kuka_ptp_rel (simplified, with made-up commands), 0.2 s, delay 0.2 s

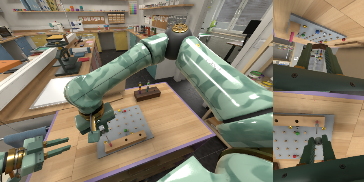R joints 116 10 -106 112 128 -84 112, 351 12 191, 0 1 -100, -16 99 1, 17. L joints 92 71 -118 118 -51 25 99, 407 181 111, 21 -80 -57, 97 26 0, 30. Torso joints 357. Base. Head -25 41. Camera 136 -36 552, 69 -32 -65, -43 -90 0

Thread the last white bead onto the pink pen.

R: PTP_REL {A1 -0.90, A2 -0.09, A3 -0.72, A4 0.70, A5 -1.74, A6 0.87, A7 0.64}
R: GRIP(0.0)
L: PTP_REL {A1 -0.06, A2 0.01, A3 0.05, A4 -0.05, A5 0.06, A6 0.05, A7 -0.10}
